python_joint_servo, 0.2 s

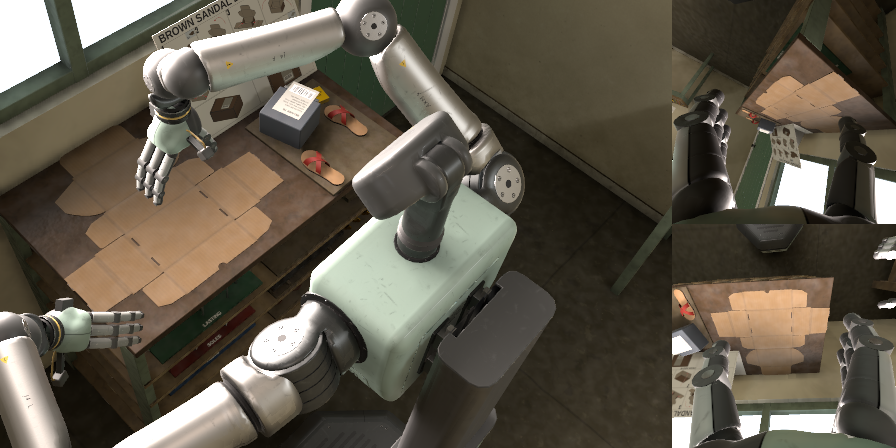R joints 136 -7 -116 77 -71 51 81, 514 73 1245, 0 0 -100, 0 100 0, 126, tips 0 -75 145, 23 74 147, 0 74 147, -23 74 147. L joints 61 81 -63 106 -65 28 -29, 477 325 1043, 12 -64 -76, 87 44 -23, 126, tips 0 76 145, 23 -74 147, 0 -74 147, -23 -74 147. Torso joints 812. Base. Camera -224 608 2348, 34 -47 -81, -74 -67 8
right.servo_j([2.371, -0.116, -2.031, 1.338, -1.231, 0.897, 1.420])
right.gripper.move(0.126)
right.move_thumb(0.000, -0.075, 0.145)
right.move_index(0.023, 0.074, 0.147)
right.move_middle(0.000, 0.074, 0.147)
right.move_ring(-0.023, 0.074, 0.147)
left.servo_j([1.061, 1.415, -1.099, 1.853, -1.128, 0.482, -0.513])
left.gripper.move(0.126)
left.move_thumb(0.000, 0.076, 0.145)
left.move_index(0.023, -0.074, 0.147)
left.move_middle(0.000, -0.074, 0.147)
left.move_ring(-0.023, -0.074, 0.147)
torso.move(0.812)
base.move(0.000, 0.000, 0.000)

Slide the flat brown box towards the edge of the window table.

right.servo_j([2.373, -0.116, -2.030, 1.337, -1.232, 0.899, 1.419])
left.servo_j([1.222, 1.282, -1.277, 1.799, -1.125, 0.460, -0.221])
